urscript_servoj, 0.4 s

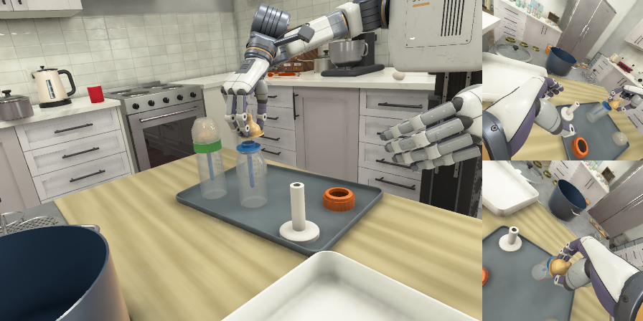R joints 72 31 -66 86 -132 76 -136, 675 -128 178, -1 0 -100, 99 12 -1, 32, tips 15 23 124, 24 70 125, 6 71 125, -11 42 56, -22 42 51. L joints 53 56 -59 93 102 -25 39, 639 170 203, 7 -90 -44, -100 -7 0, 84, tips 15 3 124, 21 -96 125, 4 -96 125, -12 -97 122, -28 -98 106. Torso joints 696. Camera 1091 370 337, -57 -75 -33, -77 63 -10
servoj([1.2520, 0.5385, -1.1556, 1.5024, -2.3019, 1.3204, -2.3770]) # right
rq_move(170) # right
set_thumb([0.015, 0.023, 0.124]) # right
set_index([0.024, 0.070, 0.125]) # right
set_middle([0.006, 0.071, 0.125]) # right
set_ring([-0.011, 0.042, 0.056]) # right
set_little([-0.022, 0.042, 0.051]) # right
servoj([0.9267, 0.9758, -1.0345, 1.6310, 1.7885, -0.4296, 0.6811]) # left
rq_move(32) # left
set_thumb([0.015, 0.003, 0.124]) # left
set_index([0.021, -0.096, 0.125]) # left
set_middle([0.004, -0.096, 0.125]) # left
set_ring([-0.012, -0.097, 0.122]) # left
set_little([-0.028, -0.098, 0.106]) # left
set_torso([0.696])

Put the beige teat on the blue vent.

servoj([1.2589, 0.5115, -1.1618, 1.4373, -2.3079, 1.2880, -2.4014]) # right
rq_move(209) # right
set_thumb([0.016, 0.034, 0.122]) # right
set_index([0.023, 0.064, 0.124]) # right
set_middle([0.006, 0.067, 0.124]) # right
set_ring([-0.011, 0.043, 0.056]) # right
set_little([-0.021, 0.042, 0.051]) # right
servoj([0.9255, 0.9760, -1.0332, 1.6309, 1.7905, -0.4296, 0.6787]) # left
set_thumb([0.015, 0.002, 0.124]) # left
set_index([0.021, -0.097, 0.126]) # left
